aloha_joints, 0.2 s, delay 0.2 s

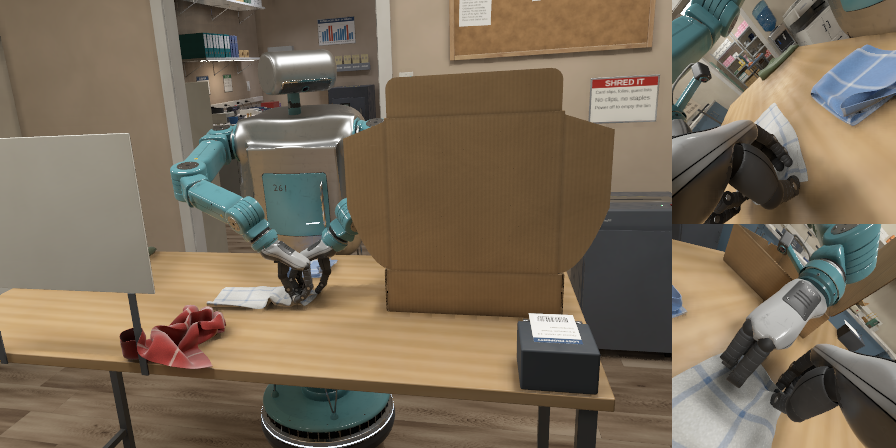R joints 89 -2 -94 57 105 -52 -41, 523 116 28, 0 -3 -100, -2 100 -3, 0, tips 17 42 122, 21 57 125, 4 56 124. L joints 80 52 -89 107 98 -45 -39, 446 133 13, 1 -5 -100, -10 99 -5, 17, tips 16 -33 121, 21 -62 122, 4 -68 123. Torso joints 255. Base. Camera 1676 559 536, -93 -27 -27, -26 96 -7
[1.394, 0.905, -1.561, 1.872, 1.707, -0.793, -0.684, 0.18, 0.016, -0.033, 0.121, 0.021, -0.062, 0.122, 0.004, -0.068, 0.123, 1.554, -0.029, -1.646, 0.995, 1.840, -0.909, -0.718, 0.00, 0.017, 0.042, 0.122, 0.021, 0.057, 0.125, 0.004, 0.056, 0.124, 0.255, 0.000, 0.000, 0.000]

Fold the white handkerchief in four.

[1.359, 0.904, -1.546, 1.854, 1.742, -0.762, -0.735, 0.00, 0.018, -0.055, 0.114, 0.020, -0.049, 0.119, 0.004, -0.057, 0.122, 1.555, -0.029, -1.646, 0.993, 1.841, -0.910, -0.719, 0.00, 0.016, 0.047, 0.121, 0.020, 0.051, 0.123, 0.004, 0.054, 0.124, 0.255, 0.000, 0.000, 0.000]
